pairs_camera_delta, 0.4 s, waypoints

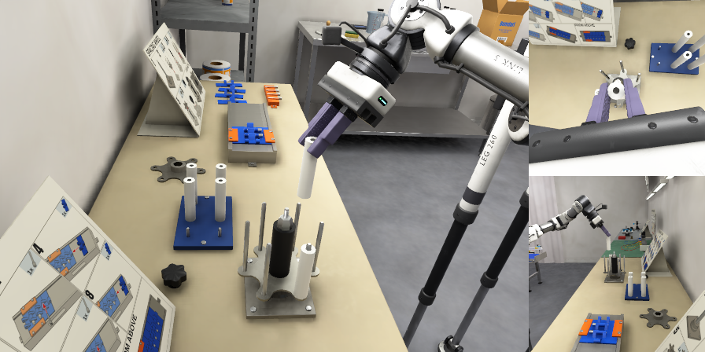R 72 -49 580, -62 76 21, -36 -51 78, 22. Camera 546, 7 -85 -52

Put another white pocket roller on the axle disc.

position x=+32 y=+38 z=+4 rotation rx=+0.0 ry=-1.0 rz=-1.2 grip=-22
